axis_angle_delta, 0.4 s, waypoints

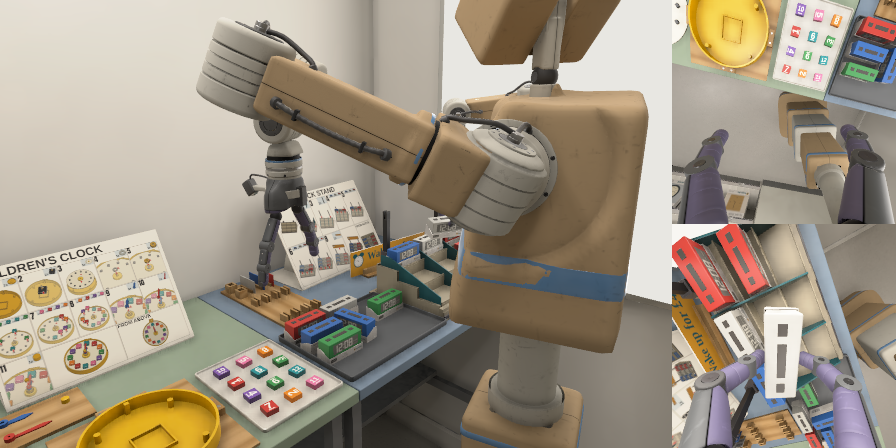R 320 -533 230, 6 -5 -100, -72 69 -8, 34, tips 0 -28 146, 0 22 146. L 367 179 339, 0 0 -100, 0 -100 0, 126, tips 0 75 146, 0 -74 147. Base. Camera -98 811 636, 49 -83 -29, -87 -50 -3

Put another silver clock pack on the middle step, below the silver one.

right position: 0.4 -2.9 -1.0; rotation: -0.04 -0.05 1.00 25.8; gripper: 1.9; thumb: 0.0 1.3 -0.4; index: 0.0 -1.8 -0.6
left position: 0.0 0.1 0.0; rotation: -0.47 -0.88 0.12 0.1
base: 0.0 0.0 0.0
